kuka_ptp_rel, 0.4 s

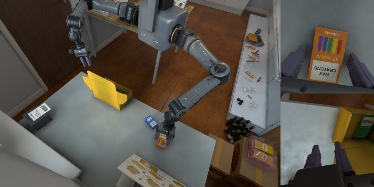R joints 107 53 -106 101 -66 21 -70, 517 -234 961, 6 37 -93, -53 80 29, 30. L joints 97 67 -123 90 -52 -8 -47, 515 502 790, 26 10 -96, 36 -93 0, 84. Torso joints 346. Base. Camera 907 581 1705, -49 -37 -79, -67 74 6

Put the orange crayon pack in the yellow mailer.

L: PTP_REL {A1 -0.12, A2 -0.16, A3 0.01, A4 -0.23, A5 0.06, A6 0.05, A7 0.11}
L: GRIP(45.0)
